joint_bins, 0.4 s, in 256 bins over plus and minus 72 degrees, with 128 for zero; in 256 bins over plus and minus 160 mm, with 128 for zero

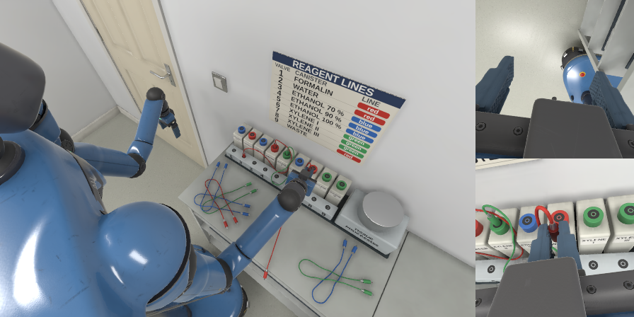R joints 10 3 108 18 -52 -18, 636 -259 243, 87 9 -48, 9 -100 -1, 11. L joints 27 20 91 0 -111 -27, 500 427 162, 0 0 -100, 0 -100 0, 94. Torso joints 786. Base. Camera 109 -391 1065, 41 39 -82, 62 -78 -6

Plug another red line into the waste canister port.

121 141 101 113 144 142 1 128 128 128 128 128 128 255 128 128 128 128
